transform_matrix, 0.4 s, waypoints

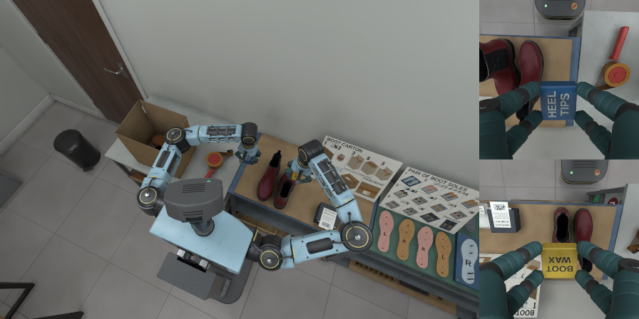R 422 -251 491, 0 1 -100, -1 100 1, 35, tips 18 -25 131, 19 26 131, -19 26 131, -19 -25 131. L 463 -8 402, 0 0 -100, 0 100 0, 35, tips 19 25 131, 19 -27 131, -19 -26 131, -19 25 131. Base. Camera -61 -189 1482, 41 18 -89, 39 -92 0
right matrix: -1.000 -0.009 0.002 0.422 -0.009 1.000 0.011 -0.251 -0.002 0.011 -1.000 0.491; gripper: 0.035; thumb: 0.018 -0.025 0.131; index: 0.019 0.026 0.131; middle: -0.019 0.026 0.131; ring: -0.019 -0.025 0.131
left matrix: -1.000 -0.004 -0.001 0.463 -0.004 1.000 0.003 -0.008 0.001 0.003 -1.000 0.402; gripper: 0.035; thumb: 0.019 0.025 0.131; index: 0.019 -0.027 0.131; middle: -0.019 -0.026 0.131; ring: -0.019 0.025 0.131
base: 0.000 0.000 0.000

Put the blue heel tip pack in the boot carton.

right matrix: -1.000 -0.010 0.003 0.422 -0.010 1.000 0.004 -0.243 -0.003 0.004 -1.000 0.493; gripper: 0.020; thumb: 0.018 -0.018 0.129; index: 0.019 0.015 0.128; middle: -0.019 0.014 0.128; ring: -0.019 -0.014 0.128
left matrix: -1.000 -0.005 -0.001 0.463 -0.005 1.000 -0.003 0.000 0.001 -0.003 -1.000 0.402; gripper: 0.020; thumb: 0.019 0.017 0.129; index: 0.019 -0.014 0.127; middle: -0.019 -0.015 0.127; ring: -0.019 0.014 0.128
base: 0.001 0.065 0.000
